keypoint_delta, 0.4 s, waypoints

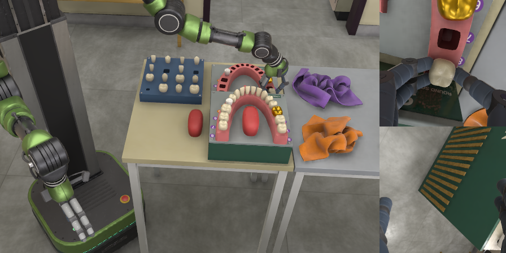R -292 990 610, 33 85 -41, 52 -53 -67, 126, tips 0 -75 146, 12 74 147, -12 74 147. L 338 1093 1285, 1 100 -1, 99 -1 15, 22, tips 0 20 144, 12 -19 146, -12 -20 146. Base. Camera 1153, 1 71 70, 100 -1 0

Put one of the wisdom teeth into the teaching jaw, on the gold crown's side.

R503500500499500501499500501 L500497499503501501494500500t500502500i500499500m500499500 B500500500
